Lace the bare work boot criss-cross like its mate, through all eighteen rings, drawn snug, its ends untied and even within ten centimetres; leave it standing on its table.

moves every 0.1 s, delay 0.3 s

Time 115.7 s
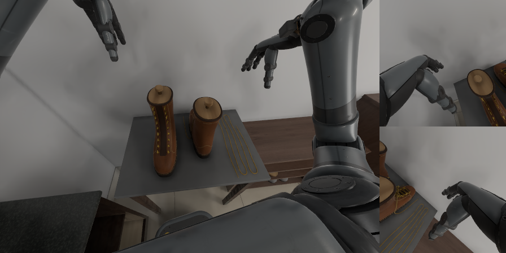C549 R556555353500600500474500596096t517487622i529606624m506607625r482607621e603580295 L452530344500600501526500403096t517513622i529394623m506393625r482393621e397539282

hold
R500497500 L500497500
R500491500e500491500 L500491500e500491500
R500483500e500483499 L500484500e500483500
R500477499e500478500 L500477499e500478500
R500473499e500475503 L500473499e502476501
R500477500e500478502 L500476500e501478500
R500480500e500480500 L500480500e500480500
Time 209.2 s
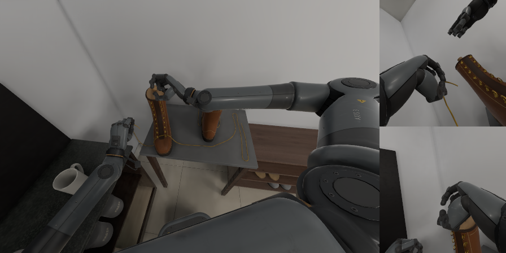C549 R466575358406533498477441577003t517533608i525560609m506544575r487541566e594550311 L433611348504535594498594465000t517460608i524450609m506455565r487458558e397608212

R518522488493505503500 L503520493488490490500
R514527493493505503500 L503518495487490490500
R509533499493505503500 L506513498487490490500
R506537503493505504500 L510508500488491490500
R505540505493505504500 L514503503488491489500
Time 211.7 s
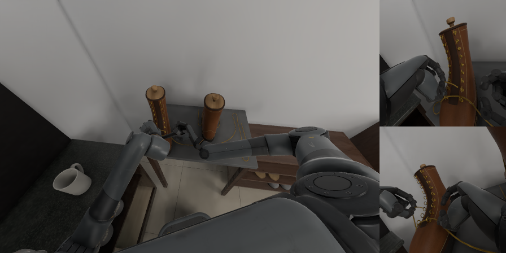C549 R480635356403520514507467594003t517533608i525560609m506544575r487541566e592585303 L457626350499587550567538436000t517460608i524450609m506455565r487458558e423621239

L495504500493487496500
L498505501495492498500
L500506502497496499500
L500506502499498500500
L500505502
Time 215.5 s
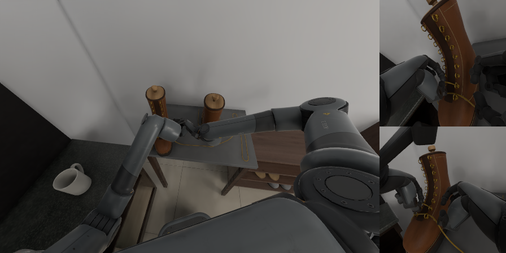C549 R479634357417555499483476596003t517533608i525560609m506544575r487541566e592564312 L458631353488597522573524436000t517460608i524450609m506455565r487458558e434618254

L503504501501502495500m500501501r500500501
L503502501501501497500m500501502
L502501500
Lr500500501
hold
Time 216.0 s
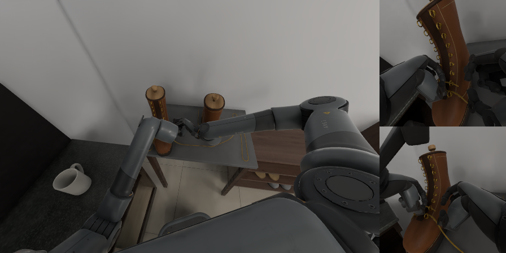C549 R479634357417556499483476596003t517533608i525560609m506544575r487541566e591563312 L461634353498597524573518433000t517461608i524450609m506455565r487458558e435620251

hold
R498499499502501499500i500499500
R497499499505503497500t500501499
R494499498508505494500t500503499i500497499m500500497r500500497
R492499497511507492500t500501500i500500501m500500501r500499500
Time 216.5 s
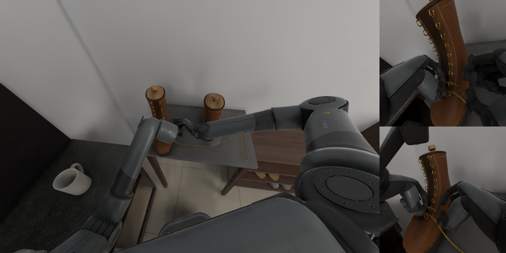C549 R479634357417556499483476595003t517533608i525560609m506544575r487541566e591563312 L462634353499597524573517433000t517461608i524450609m506456567r487458560e435620251

R490498496512508490500i500501501m500500501r500500501
R491499496512508490500t500499501i500501501r500500502
R490500497511507491500
R490502499509506493500 Lt501496498r500500499
R491505501506504496500 Lm500500499
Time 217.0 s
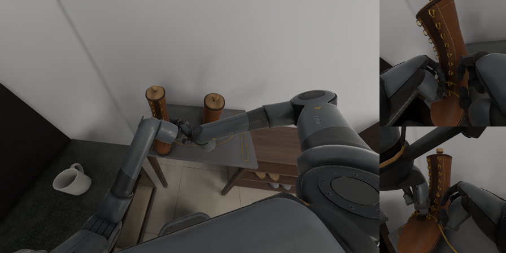C549 R476634356427565519489461591001t517534607i525559609m506544575r487540566e586562316 L462634353499597524573517433000t517461608i524450609m506456567r487458560e435620251

R493506502
R495505502 Li500504498
R497503501
R498501500 L500500500
hold
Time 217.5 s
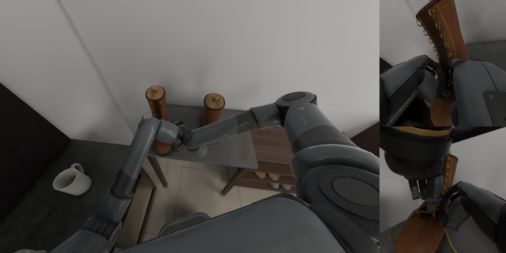C549 R472636357435569532492452587001t517534608i525559609m506544575r487540567e578565319 L462634353499597524573517433000t517461608i524450609m506456566r487458559e435620251

Lt501495498
Lm500499499r500500499
Rt500499500
Rt500503500i500497499
Rt500505500i500494499
hold
Rt500504500i500495500
Rt500503500i500496500
Rt500503500i500496500
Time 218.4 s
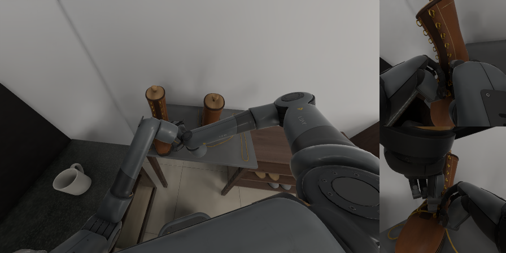C549 R471637357435569532491452587000t517536607i525556609m506544575r487540567e577565320 L462634354499597524573517433000t517460608i524450609m506455565r487458558e435620251

Rt500504500i500495499
hold
Rt501503498i500497498m500500499
Rt501505497i500495497m500500497r500500497
hold
Rm500500497r500500497
Rm500500497r500500497
Rm500500497r500500497
Rm500500497r500500497
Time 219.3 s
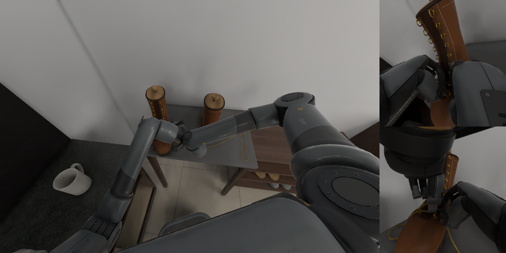C549 R471637357435569532492452587000t517539608i524551610m506544573r487540565e577566320 L462634354499597524573517433000t517460608i524450609m506455565r487458558e435620251

Rm500500497r500500497
Rm500500497
Rm500500497r500501498
hold
Rr500501499
R500501500r500501499
R501501500
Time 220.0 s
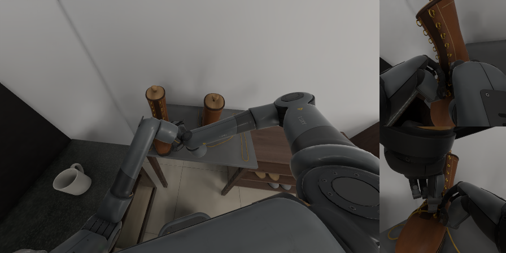C549 R471637357435569532492452587000t517539608i524551610m506544566r487541559e577566320 L462634354499597524573517433000t517460608i524450609m506455565r487458558e435620251

R502500501m500501500
R504500501
R504500501 Lt501496498
hold
R503501501 L499500500500500500500t501495497
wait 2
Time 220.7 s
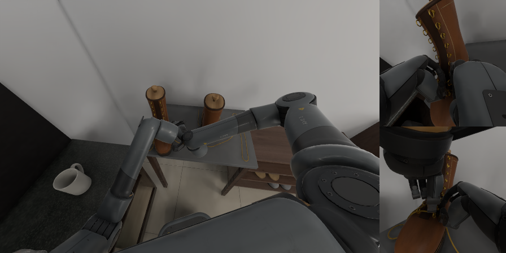C549 R472637357435569532491452587000t517539608i524551610m506545565r487542558e578565319 L462634354499597524572517433000t517461608i524450609m506455565r487458558e435620251

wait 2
Lt500499498i500499498m500501503r500501503
Lt500503499i500494499m500500506r500502506
Lt500505500i501492500m500500506r500501508
Li501493501m500500506
Lm500501505
hold
Lr500500501
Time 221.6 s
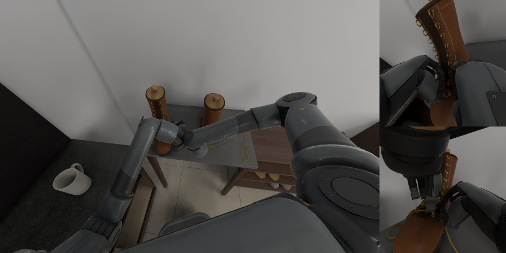C549 R473637357435569532492452587000t517539608i524551610m506545565r487542558e579565319 L462634354499597524572517433000t517463607i525446608m506456570r487460563e435620251

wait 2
L500498499
R501499500 L500494498
R502498500 L499491497t500502500i500499500
R505497500 L495487495
R509497500 L489487492i500499500
